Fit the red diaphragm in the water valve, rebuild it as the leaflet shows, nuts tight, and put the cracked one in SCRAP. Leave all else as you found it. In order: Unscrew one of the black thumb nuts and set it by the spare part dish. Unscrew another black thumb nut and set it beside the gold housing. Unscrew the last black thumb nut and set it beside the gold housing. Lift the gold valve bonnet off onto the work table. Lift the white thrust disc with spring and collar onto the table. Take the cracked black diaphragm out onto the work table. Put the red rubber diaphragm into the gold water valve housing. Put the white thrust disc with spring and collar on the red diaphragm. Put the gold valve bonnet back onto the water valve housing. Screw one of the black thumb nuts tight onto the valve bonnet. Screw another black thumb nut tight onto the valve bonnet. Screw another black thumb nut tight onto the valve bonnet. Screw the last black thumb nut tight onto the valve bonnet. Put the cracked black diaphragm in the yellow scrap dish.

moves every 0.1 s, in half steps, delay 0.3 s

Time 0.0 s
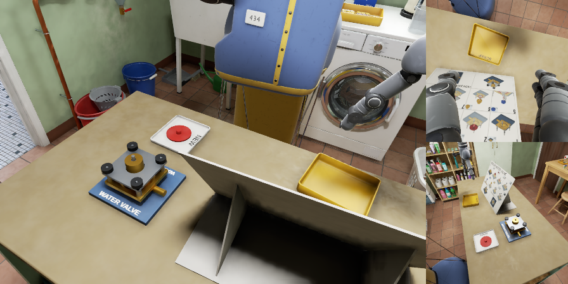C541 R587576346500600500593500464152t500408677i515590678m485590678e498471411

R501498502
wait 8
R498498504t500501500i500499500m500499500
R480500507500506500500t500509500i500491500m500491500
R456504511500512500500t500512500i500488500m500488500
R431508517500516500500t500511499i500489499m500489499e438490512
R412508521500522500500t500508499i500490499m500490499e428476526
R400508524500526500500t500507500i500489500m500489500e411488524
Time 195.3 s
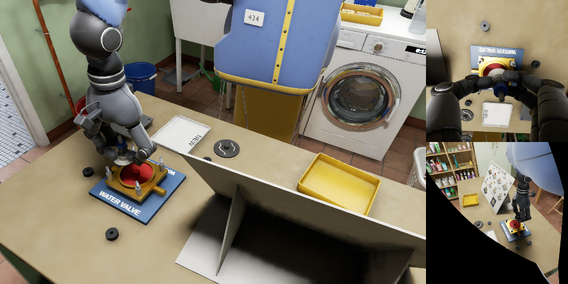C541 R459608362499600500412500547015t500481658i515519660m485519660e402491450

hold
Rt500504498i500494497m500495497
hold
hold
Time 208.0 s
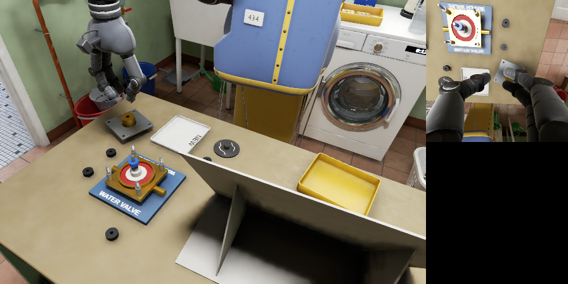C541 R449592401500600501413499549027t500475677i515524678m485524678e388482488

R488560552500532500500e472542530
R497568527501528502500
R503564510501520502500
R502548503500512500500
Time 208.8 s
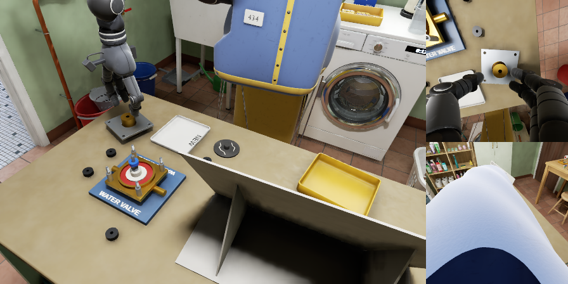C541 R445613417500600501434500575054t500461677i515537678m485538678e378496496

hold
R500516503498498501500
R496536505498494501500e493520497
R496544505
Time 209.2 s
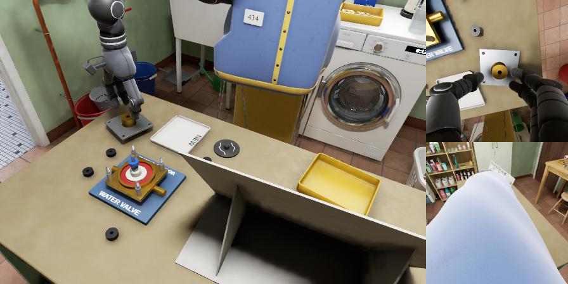C541 R445615418500600500434500575054t500461677i515537678m485538678e377497496

R501536502
R504520502
hold
hold
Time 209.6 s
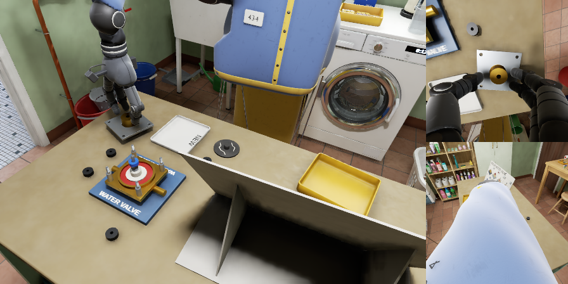C541 R444621418500600500432500573054t500461677i515537678m485538678e376500495

hold
Rt500504500i500496500m500495500
Rt500512500i500488500m500488500
Rt500512500i500488500m500487500
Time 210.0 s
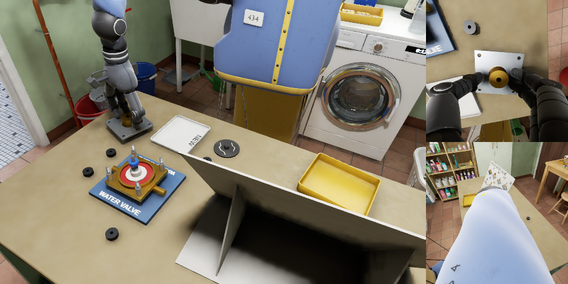C541 R444624418500600500432500573054t500461677i515537678m485538678e376501494

Rt500511500i500489500m500489500
Rt500505499i500496499m500496499
R503498500t500511496i500491497m500491497
Rt500519492i500485494m500485494
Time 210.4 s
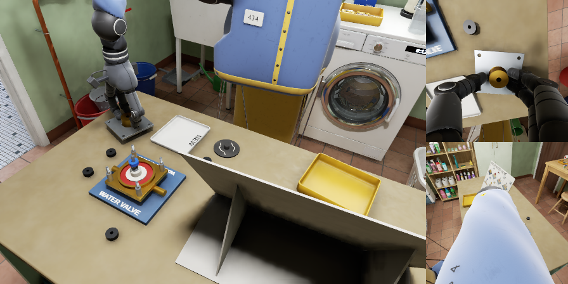C541 R444624418500600500432500573036t500470677i515529678m485528678e376502494

Rt500520491i500484494m500484494
Rt500522491i500481494m500481494
hold
R503494500
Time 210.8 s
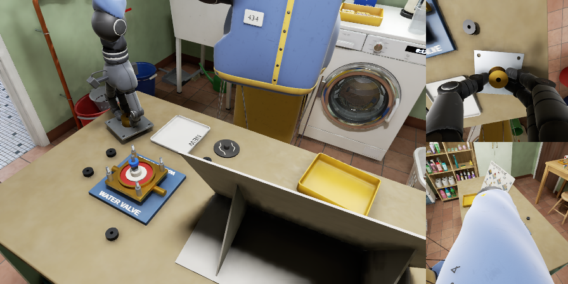C541 R444624418500600500432500573029t500475676i515526678m485525678e376502494

R503488500
R503478500
R503458500500498500500
R501440502501494502500
R503414500501492502500e510464527
R503400498500490500500e513456535
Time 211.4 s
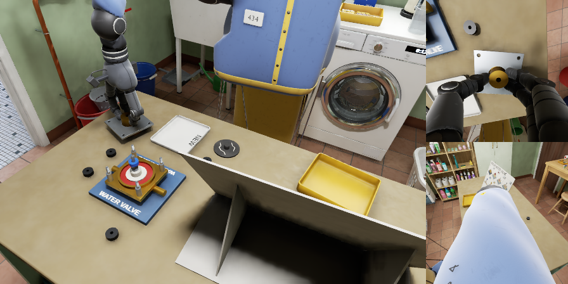C541 R444623418500600500432500573028t500475676i515526678m485525678e376501494

R506398488500488500500e517456524
R513406474500488500500e522458504
R521430446501488502500e530458466
R526456423501488502500e537464437
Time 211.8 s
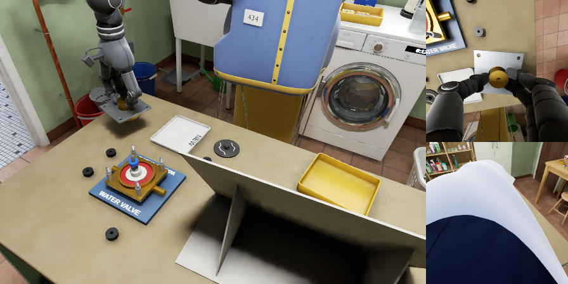C541 R444607418500600500428500569028t500475676i515526678m485525678e378493500

R531480409500488500500e538474422
R533490405500488500500e537482417
R533494405498488501500e540486415
R536494406497490500500e541490420
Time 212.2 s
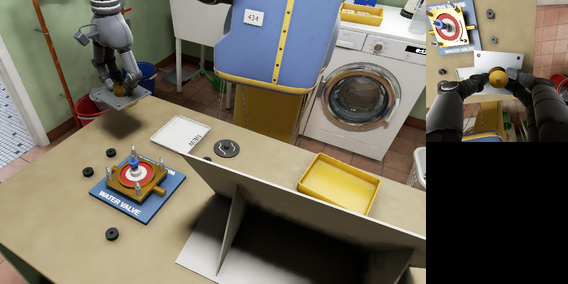C541 R447593407499600500422500562028t500475676i515526678m485525678e385484493

R535494407497490500500e542494421
R533494405497490500500e545496422
R532494414497490500500e544498430
R527494424498492501500
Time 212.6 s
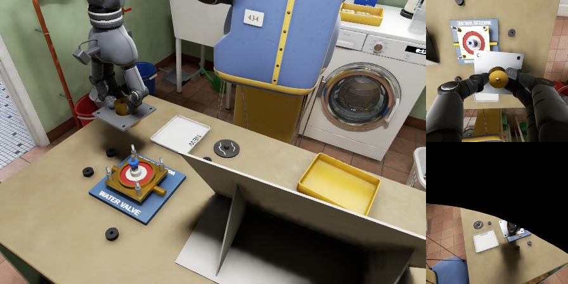C541 R454592387500600501417499555028t500475676i515526678m485525678e395480474

R520502449498494501500
R510510473
R504508492497498500500
R503500500
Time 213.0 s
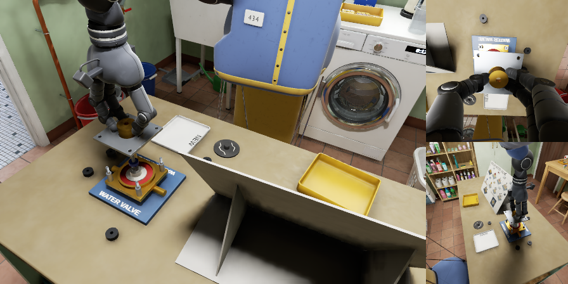C541 R460592367500600501413499549028t500475676i515526678m485525678e405478458

hold
R504494499498500501500
hold
hold
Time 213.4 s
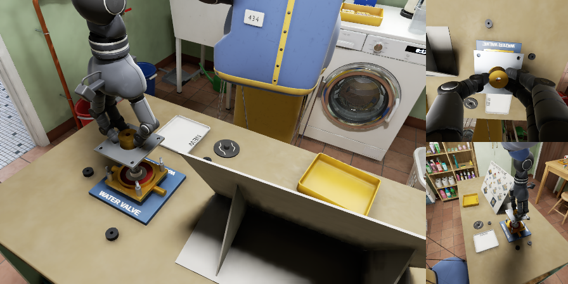C541 R461595364500600500412500548028t500475676i515526678m485525678e406480454

R502494503
hold
hold
hold
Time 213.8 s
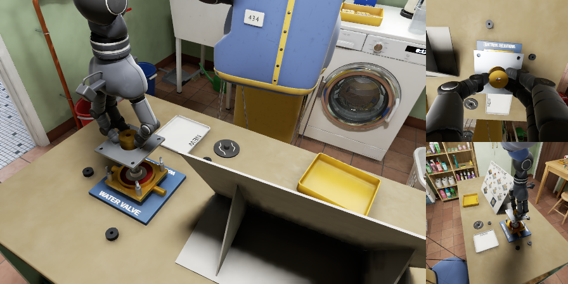C541 R461595363500600500412500548028t500475676i515526678m485525678e406480454

R503510500
R502528503501500502500
R501538504
R502538503501500502500
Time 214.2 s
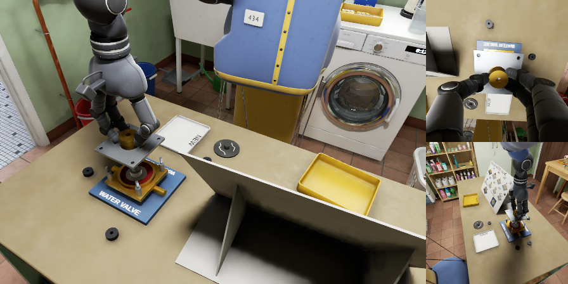C541 R461595364500600500412500548028t500475676i515526678m485525678e406480454

R502538503e499520481
R504534502e498518484
R504522502e496516491
R502512503
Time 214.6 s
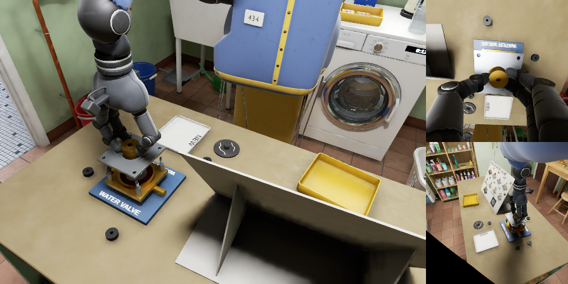C541 R461603364499600501412499548028t500475676i515526678m485525678e405484451

R501500502
hold
hold
hold
